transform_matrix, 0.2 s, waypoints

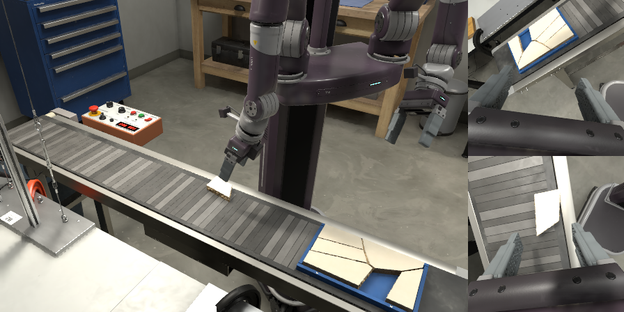R 183 -399 102, -29 -18 -94, -56 83 1, 74. L 400 -37 229, 34 -60 -72, -90 0 -43, 94. Base. Camera 959 -736 703, -76 33 -55, 40 92 1
right matrix: -0.775 -0.561 -0.291 0.183 -0.530 0.828 -0.184 -0.399 0.344 0.011 -0.939 0.102; gripper: 0.074
left matrix: -0.263 -0.903 0.341 0.400 -0.797 0.004 -0.604 -0.037 0.544 -0.430 -0.721 0.229; gripper: 0.094
base: 0.000 0.000 0.000

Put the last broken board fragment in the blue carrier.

right matrix: -0.828 -0.456 -0.326 0.149 -0.428 0.890 -0.157 -0.415 0.362 0.010 -0.932 0.093
left matrix: -0.262 -0.903 0.342 0.400 -0.797 0.003 -0.604 -0.037 0.544 -0.431 -0.720 0.229
